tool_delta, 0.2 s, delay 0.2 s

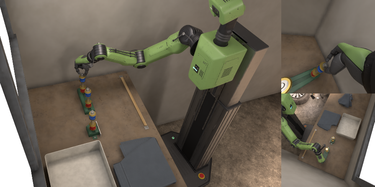R -205 1127 1174, -1 100 1, -88 -1 47, 11, tips 11 29 125, 20 64 126, 7 45 70, -10 42 62. Base. Camera 2109, 8 73 68, 99 -11 0

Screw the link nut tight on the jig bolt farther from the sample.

R500500500500500500489t499515498i504485497m500500500r500500499 B500500500
